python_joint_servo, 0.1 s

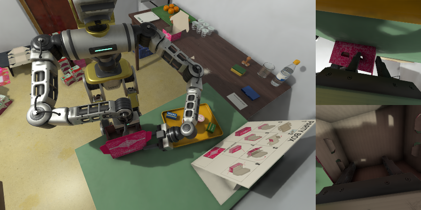R joints 73 12 -84 96 74 -94 82, 389 17 853, 0 0 -100, 1 -100 0, 80. L joints 69 37 -82 69 138 -70 89, 487 78 878, -22 -84 -50, 97 -25 0, 44. Torso joints 377. Base. Camera 735 -5 1570, -51 25 -82, 34 94 7
right.servo_j([1.271, 0.213, -1.460, 1.676, 1.285, -1.644, 1.426])
right.gripper.move(0.080)
left.servo_j([1.200, 0.642, -1.437, 1.197, 2.402, -1.215, 1.555])
left.gripper.move(0.044)
torso.move(0.377)
base.move(0.000, 0.000, 0.000)

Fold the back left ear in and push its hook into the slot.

right.servo_j([1.262, 0.213, -1.469, 1.669, 1.279, -1.634, 1.417])
left.servo_j([1.196, 0.644, -1.432, 1.187, 2.406, -1.225, 1.545])
left.gripper.move(0.043)
